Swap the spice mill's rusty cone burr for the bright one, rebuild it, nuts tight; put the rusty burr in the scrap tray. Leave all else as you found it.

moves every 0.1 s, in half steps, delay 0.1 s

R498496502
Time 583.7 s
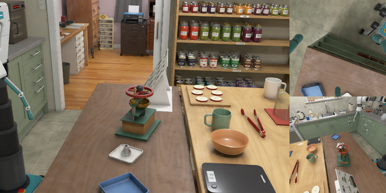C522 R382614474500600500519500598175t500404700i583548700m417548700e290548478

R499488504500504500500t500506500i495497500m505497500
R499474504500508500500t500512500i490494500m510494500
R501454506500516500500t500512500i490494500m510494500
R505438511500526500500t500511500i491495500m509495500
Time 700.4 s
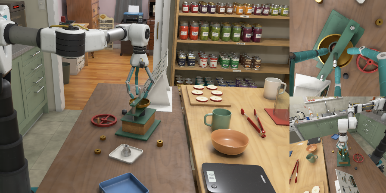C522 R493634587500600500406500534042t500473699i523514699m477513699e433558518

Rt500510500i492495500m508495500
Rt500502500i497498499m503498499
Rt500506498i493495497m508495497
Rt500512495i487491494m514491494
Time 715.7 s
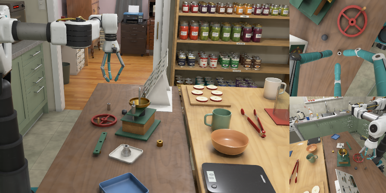C522 R461621622501600500401501514030t500479700i519511699m481511699e435551536

R562438374498474502500e489466404
R567460367498474502500
R569472364500474500500
R568486360500476500500
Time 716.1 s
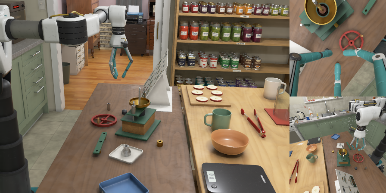C522 R473614599500600501400500498030t500479700i519511699m481511699e433547519

R568494360498478498500
R568506362498480498500e475504422
R562516374498482498500e477508433
R551538397500484500500e481520449
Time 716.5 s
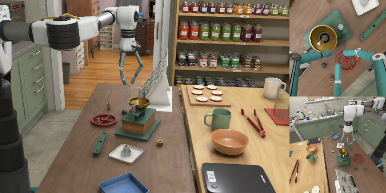C522 R484615579500600500401500488030t500479700i519511699m481511699e429548505

R535558427500488500500e486526464
R520560459e492532481
R507552484498496498500e496526493
R502528498
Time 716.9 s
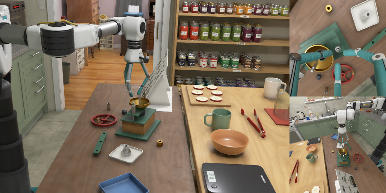C522 R489624569500600500402500483030t500479700i519511699m481511699e427552500

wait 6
R497496503
hold
hold
R495510503
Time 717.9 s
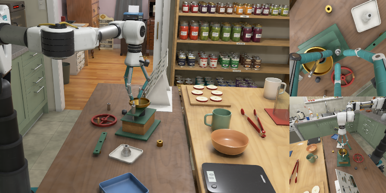C522 R489626569500600500402500482030t500479700i519511699m481511699e427553500

R495526503
R495546503
R497556503t500503500i498499500m502499500
R498550502t500505500i493496500m507496500
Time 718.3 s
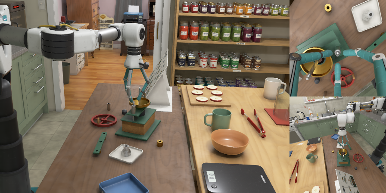C522 R488633569500600499402500482029t500479700i519510699m481511699e427556500

R497538503t500505500i491495500m509495500
R498520500t500505500i496498500m504498500
Rt500505500i497498500m503498500
Rt500503499i496498499m504498499
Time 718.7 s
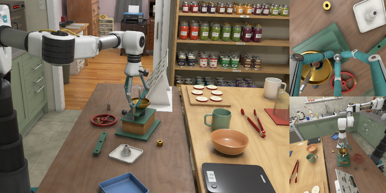C522 R488638569500600499402500482016t500485700i512507699m488507699e427559501

Rt500505498i492495497m508496497
Rt500505497i491494496m508495496
Rt500506497m508495496
Rt500506498
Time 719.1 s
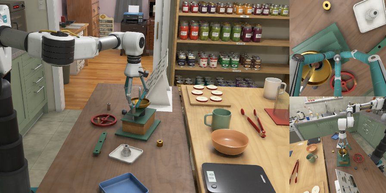C522 R488638569500600500402500482013t500486699i511506699m490506699e427559501

Rm507496497
R497490503
R497476503
R498454502
R498432502
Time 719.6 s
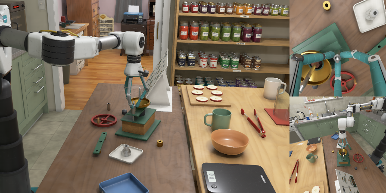C522 R488635569500600500402500482013t500486699i511506699m490506698e427558500

R497414503e502458498
R497406503t500507498i491494497m508495497e502454500
R493410516t500509498i489493496m510494497e503454505
R491420535t500510497i488493495m511493496
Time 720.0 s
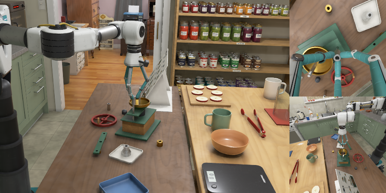C522 R488623569501600500402501482013t500486699i511506699m490506698e427550500

R485440571
R477462609t500508497i490494496m509494496
R471482639t500506498i493495497m507495497
R468494654e530498608
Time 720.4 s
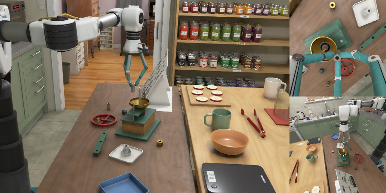C522 R486614581500600500402500482012t500486699i510506699m490506699e431547511

R468500661e526496617
R468506661i492494497e521502622
R467516659e515508626
R467528657e507516627
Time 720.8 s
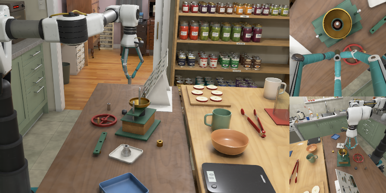C522 R481614608500600499402500482013t500486699i511506699m490506699e435547532

R467546650e500522629
R470560644
R472578633
R475598620
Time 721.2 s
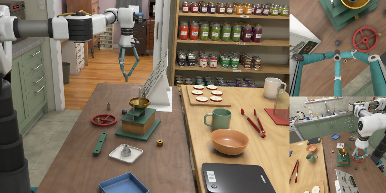C522 R476623633500600499402500482013t500486699i511506699m490506699e434552554

R479618599t500508497i490493496m509494496
R484634575t500509497i489493495m510493496e469574585
R487638552i488492495m510492496e469572566
R491632533e470568550
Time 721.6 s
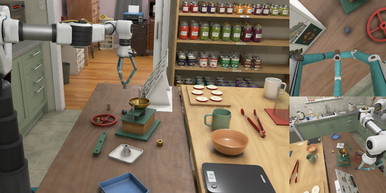C522 R473643649499600499402499482012t500486699i511506699m490506699e429563570

R494610518
R496580509
R497548503
Rt500506498i493495497m506495497
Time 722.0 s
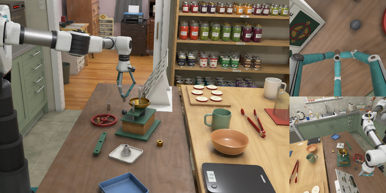C522 R472661653500600499402500482012t500486699i510506699m490506699e426572575

R498506498
hold
hold
hold
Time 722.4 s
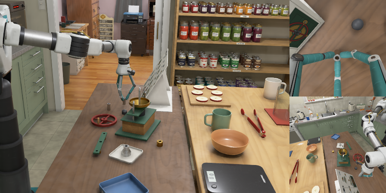C522 R472663652500600499402500482013t500486699i511506699m490506699e426572575

hold
hold
hold
R498498498
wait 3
R496506501
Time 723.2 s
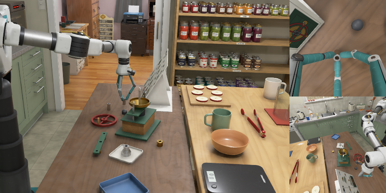C522 R472663652500600500402500482013t500486699i511506699m490506699e426572574

R498514500
R498518500
R498518500t500505499i495496498m505496498
R496512501t500502499i498499499m502499499
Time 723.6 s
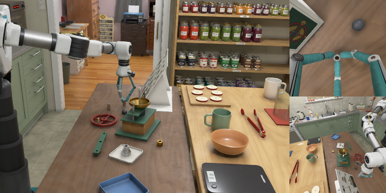C522 R472666652500600500402500482013t500485699i511506699m490506699e425574575

Rt500499500i501500500m499500500
R498502500t500499500i501501500m499501500
Rt500498500i501501500m498501500
Rt500498500i502501500m498501500
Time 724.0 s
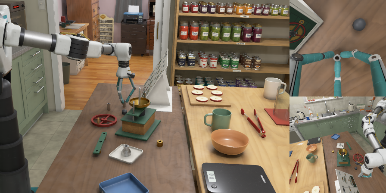C522 R472667652500600500402500482017t500483699i512507699m488507699e425575576

Rt500495500i505503500m494503500
Ri506503500
Rm496503500
R496488501t500499501i502501501m498502501
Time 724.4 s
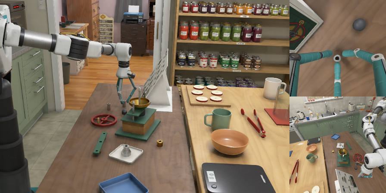C522 R472667652500600500402500482029t500479699i518510699m482510699e425575576

R496472501
R498442498500502500500t500493500i506504500m494503500
R499412496500506500500t500488500i510506500m490506500e518452480
R500386492500510500500t500484500i514508500m486508500e523436473
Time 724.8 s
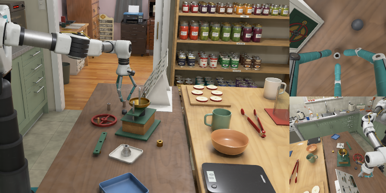C522 R472657652501600500401500484048t500469700i526515700m474515699e426571573

R502370483500514500500t500484500i515509500m485509500
R508366470500516500500t500484500i515509500m485509500
R513368456500520502500t500484500i515509500m485509500
R517378439500522502500t500483500i515509500m485508500
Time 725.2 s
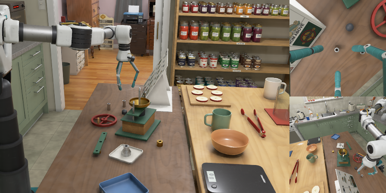C522 R474638648501600500400501492087t500449700i543525700m457525700e431559566

R522388423500524502500t500487500i512507500m488506500e519442428
R527402408498524500500e517446420
R533416397498526500500e514452415
R534436386498526500500m499501500
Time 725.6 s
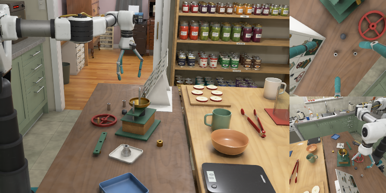C522 R479621633501600500400501507113t500437700i555532700m445531700e434550552

R539448379500526502500
R538464375500524502500
R540478373500524502500
R540488373498522500500e495496413
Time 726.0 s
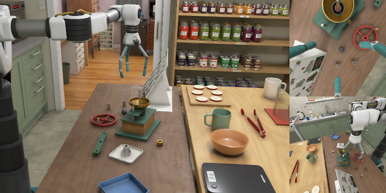C522 R486614612500600501402500521114t500437700i555532700m445532700e435547534

R540494375498520500500e493492420
R536498386498516500500
R530502403498512500500
R522506432500508500500
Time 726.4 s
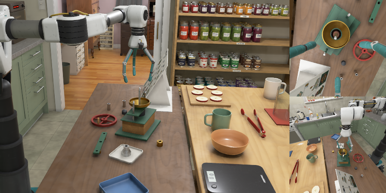C522 R493614592500600500405500531114t500437700i555532700m445532700e434547521

R512514461
R504516483
hold
hold
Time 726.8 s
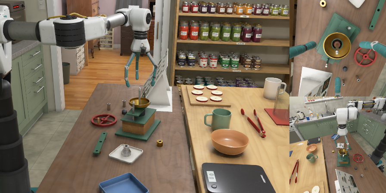C522 R494616586500600500406500533114t500437700i555532700m445532700e433548518

hold
hold
R498516502
R500536502
R500562502498502500500
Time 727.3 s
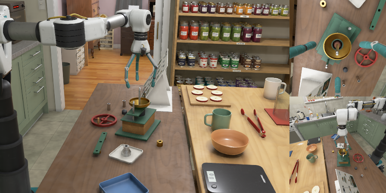C522 R495619586500600500406500533114t500437700i555532700m445532700e433550518

R500578502
R497588503
R497586503t500502500i498499500m502499500e496542501
R496570501t500508500i493496500m507496500e496532499
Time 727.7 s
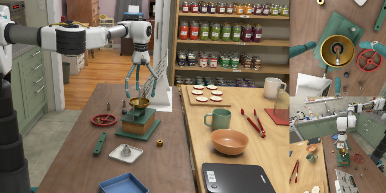C522 R495633586500600499406500534113t500437700i555532700m445532700e433557519

R498550500t500512500i490494500m510494500
R498528500t500511500i491494500m510495500
Ri492495500m509495500
R497504503t500516498i479488497m522487497
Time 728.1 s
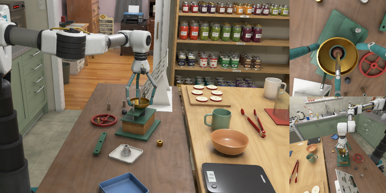C522 R495639586500600499406500534096t500446700i548527700m452528700e433560519

Rt500527496i465480493m535479493
Rt500529496i463480493m537479493
Rt500528496
Rm537479493
Ri463481493
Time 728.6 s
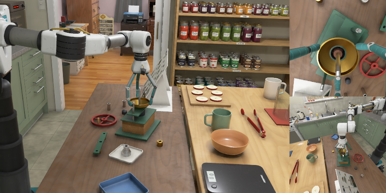C522 R495640586500600500406500534093t500448699i546526699m453527699e433560519

R497492503
R497480503
R497458503
R497430503
R495410503
R495400503
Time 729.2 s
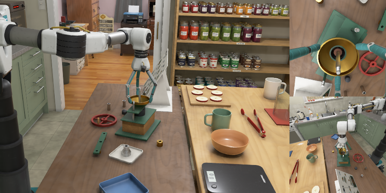C522 R495633586500600499406500534093t500448699i546527699m453527699e433556518

R497400503t500526497i463482493e500448498
R497400503
R496404499
R499410494
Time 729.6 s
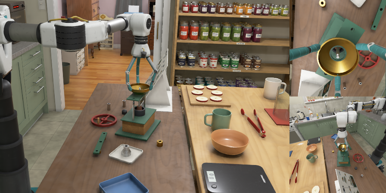C522 R495615586500600500406500534093t500449699i546527699m453527699e433547518

R504426471
R510446434i462482493m539479492
R518468396
R526482365m538480493e475498422
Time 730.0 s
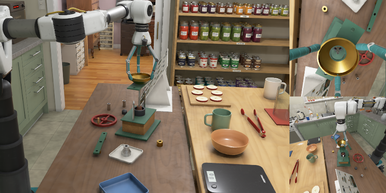C522 R496606580500600499406500534093t500449699i546527699m453527699e431544513

R529494350e472502420
R530500346e469504423
R528510346e468510429
R528518346e470514437
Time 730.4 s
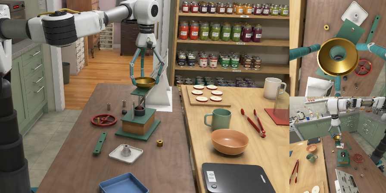C522 R502606555500600500406500534093t500449699i546527699m453528700e427544499

R527530351e472518445
R526546355e476526454
R525562363i462483493m539479492e480528463
R524582374e482540473
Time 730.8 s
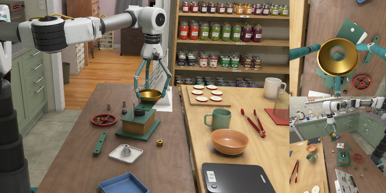C522 R507612529500600500406500534093t500449699i546527699m453528700e422547491

R519602389m538480493e490546484
R517618408e495552495
R511632428e499560504
R508640445e501566514
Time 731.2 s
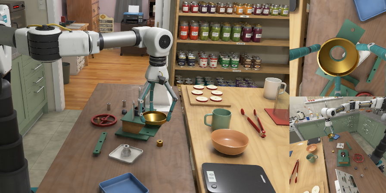C522 R511631510499600500406499534093t500449699i546528699m453528700e421556488

R504640462e505568523
R501630477e509564531
R498606492e507554531
R496574499e506540525
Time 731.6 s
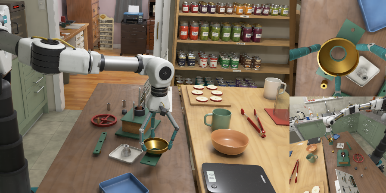C522 R512655503499600500406499534093t500449699i545528699m453528700e422566492

R496542501e502526520
R496518501500500498500i461483493m539481493e503514514
hold
hold
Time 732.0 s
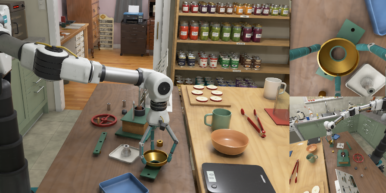C522 R512663503500600500406500534093t500450699i545528699m452528700e422569494

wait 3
R497492503
R495490505
hold
hold
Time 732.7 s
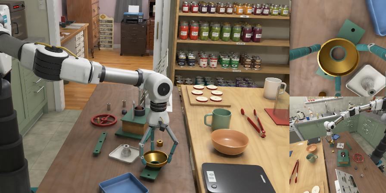C522 R512663503500600500406500534093t500450699i545528699m452528700e422569493

hold
Rt500524497i461483493m540482492
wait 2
R497502503
R497512503
R495516503
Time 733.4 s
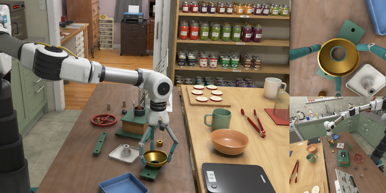C522 R512663503500600500406500534093t500450699i546529699m453529700e422570494

R496516501t500517498i470487495m530485495
R494510501t500506500i490496500m510495500
Rt500499500i501500500m500501500
R497498503t500499500i501500500m499501500
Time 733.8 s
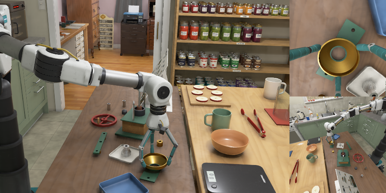C522 R512667503500600500406500534095t500449699i546529700m452529700e422571495

R497496503t500498500i501501500m499501500
Rt500498500i501501500m499501500
Rt500493500i504502500m496502500
Rt500489500i508504500m492503500
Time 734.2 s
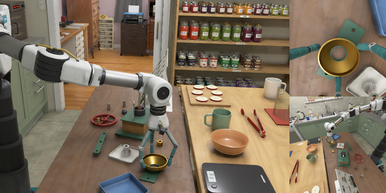C522 R512667503500600500406500534100t500446699i549530700m450531700e422571495

Ri507502500m494502500
Ri503500500m498500500
R497494503m502499500
R497482503
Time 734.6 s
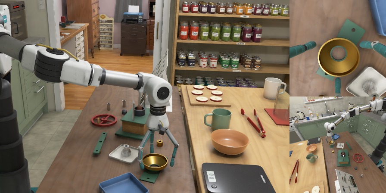C522 R512667503500600500406500534116t500436699i555532700m444533700e422571495

R497460503t500504501i498499500m501499500
R495424505t500510501i493496500m505496500
R492390510t500512500i490494500m509494500
R490364521t500511500i490494500m510494500e496438472
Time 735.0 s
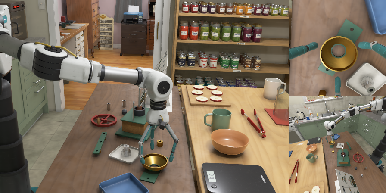C522 R512657504500600500406500534099t500446700i549528700m450529700e421567491

R488356537t500511500i490494500m510494500e498434480
R484358559t500505500i491495500m510494500e500438490
R480366578t500505500i496497500m504498500e504448501
R477380599t500501500i500499500e511450512
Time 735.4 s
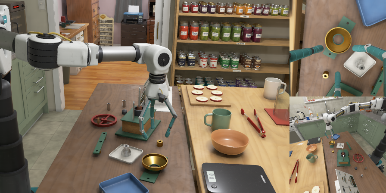C522 R510633512501600500406501534076t500455700i538522700m461522700e420556487

R474398616t500509499i491495499m509495499
R471418631t500501500i498499500m502499500
R469432640t500499500
R467450647
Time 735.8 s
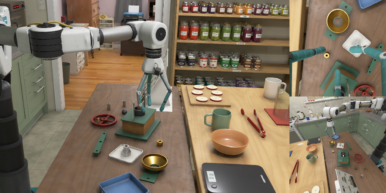C522 R506618533501600499406501534069t500459700i535520700m464521700e423550492

R465464651e529484557
R464476655
R464484655
R464492653
